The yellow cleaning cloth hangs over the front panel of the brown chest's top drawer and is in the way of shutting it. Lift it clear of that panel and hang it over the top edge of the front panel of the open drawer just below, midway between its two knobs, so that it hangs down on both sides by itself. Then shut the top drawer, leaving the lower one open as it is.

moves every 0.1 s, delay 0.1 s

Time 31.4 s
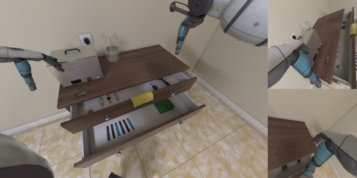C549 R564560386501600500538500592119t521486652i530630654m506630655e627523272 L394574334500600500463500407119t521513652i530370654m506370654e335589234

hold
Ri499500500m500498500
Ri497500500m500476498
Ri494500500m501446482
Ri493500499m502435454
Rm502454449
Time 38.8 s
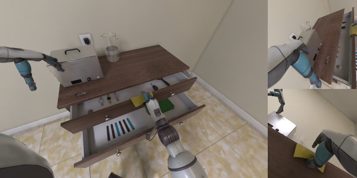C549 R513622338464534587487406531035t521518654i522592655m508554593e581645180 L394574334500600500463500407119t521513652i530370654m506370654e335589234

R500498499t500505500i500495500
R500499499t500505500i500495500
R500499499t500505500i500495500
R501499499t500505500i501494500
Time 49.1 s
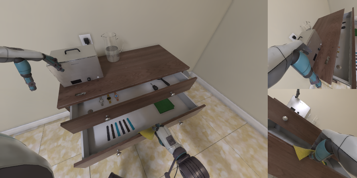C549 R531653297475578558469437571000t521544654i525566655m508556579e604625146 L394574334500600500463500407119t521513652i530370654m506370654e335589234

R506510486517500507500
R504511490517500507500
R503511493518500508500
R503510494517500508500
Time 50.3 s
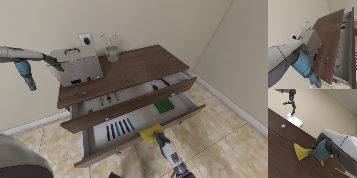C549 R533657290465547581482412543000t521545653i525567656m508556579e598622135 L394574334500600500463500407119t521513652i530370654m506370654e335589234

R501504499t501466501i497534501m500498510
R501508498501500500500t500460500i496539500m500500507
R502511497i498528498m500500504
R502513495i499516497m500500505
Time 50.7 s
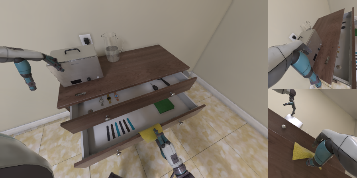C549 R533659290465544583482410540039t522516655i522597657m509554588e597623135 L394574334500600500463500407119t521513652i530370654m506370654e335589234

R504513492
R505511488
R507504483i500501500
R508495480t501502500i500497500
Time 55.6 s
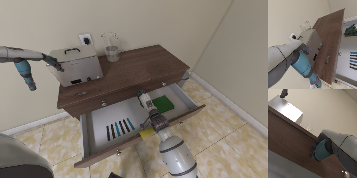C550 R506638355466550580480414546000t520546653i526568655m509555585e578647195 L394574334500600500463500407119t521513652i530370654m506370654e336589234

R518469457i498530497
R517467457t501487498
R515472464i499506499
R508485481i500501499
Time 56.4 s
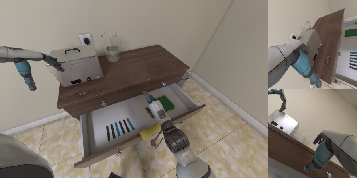C550 R516621330466550580481413546066t521499653i522617654m509555593e588642174 L394574334500600500463500407119t521513652i530370654m506370654e336589234

hold
hold
hold
hold
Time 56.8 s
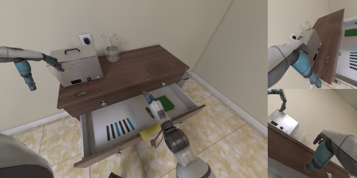C549 R516621330466550580481413546065t521500653i522616655m509555593e588642174 L394574334500600500463500407119t521513652i530370654m506370654e335589234

hold
hold
hold
hold
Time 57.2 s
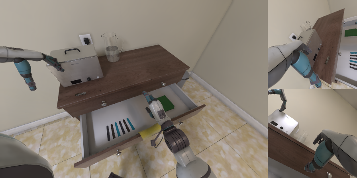C549 R516621330466550580481413546065t521500653i522616655m509555593e588642174 L394574334500600500463500407119t521513652i530370654m506370654e335589234

done
